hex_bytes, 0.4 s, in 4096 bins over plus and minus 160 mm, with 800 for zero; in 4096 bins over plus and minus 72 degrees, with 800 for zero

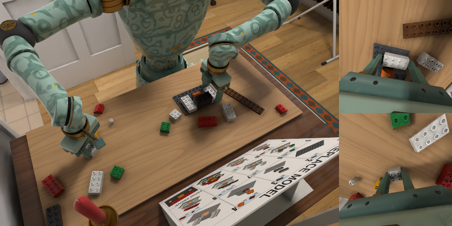R -248 658 315, -1 100 0, -37 0 -93, 31. L 156 652 545, 0 100 -1, 48 -1 -88, 72. Base. Camera 1470, 0 82 57, 100 0 0

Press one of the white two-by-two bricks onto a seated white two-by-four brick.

8457AB76A7FD8057B3FFF8068027468008008004BF800800800
